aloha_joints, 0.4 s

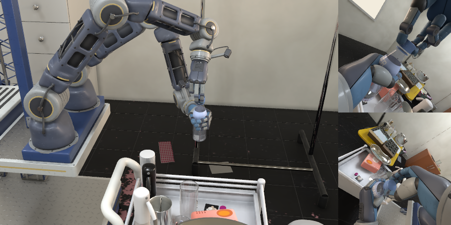R joints -3 31 25 86 -43 90 133, 685 -70 367, 0 0 -100, -11 -99 0, 24, tips 13 20 104, 20 57 105, 6 57 105, -8 34 53. L joints 7 50 15 115 -69 -73 101, 677 -106 294, -26 -97 -1, -97 26 -1, 0, tips 13 -32 99, 18 -45 100, 4 -39 101, -9 -43 97. Torso joints 287. Camera 714 -1183 913, -10 87 -48, 99 12 0
[0.128, 0.865, 0.254, 2.001, -1.202, -1.281, 1.757, 0.00, 0.013, -0.032, 0.099, 0.018, -0.045, 0.100, 0.004, -0.039, 0.101, -0.009, -0.043, 0.097, -0.048, 0.546, 0.434, 1.509, -0.746, 1.565, 2.327, 0.29, 0.013, 0.020, 0.104, 0.020, 0.057, 0.105, 0.006, 0.057, 0.105, -0.008, 0.034, 0.053, 0.287]

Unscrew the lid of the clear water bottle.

[0.127, 0.862, 0.251, 1.997, -1.212, -1.276, 1.765, 0.00, 0.016, -0.061, 0.083, 0.017, -0.038, 0.097, 0.004, -0.036, 0.099, -0.009, -0.040, 0.096, 0.061, 0.374, 0.510, 1.794, -0.935, 1.139, 1.909, 0.10, 0.014, 0.039, 0.099, 0.019, 0.046, 0.102, 0.004, 0.049, 0.102, -0.008, 0.034, 0.051, 0.287]
